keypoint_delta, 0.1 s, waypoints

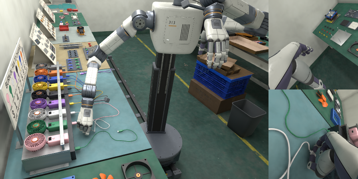R -222 791 791, -24 97 -5, 20 0 -98, 2, tips 18 34 106, 18 57 108, 7 44 64, -10 42 57, -21 41 52. L 277 293 692, 0 100 0, -4 0 100, 96, tips 15 12 123, 21 -106 124, 4 -106 125, -13 -107 122, -28 -104 102. Base. Camera 791, 3 54 84, 100 -5 0

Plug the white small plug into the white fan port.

R502488504502501496500501505t501513493i503486492m500500500r501500500l500501499 L499500499 B500500500
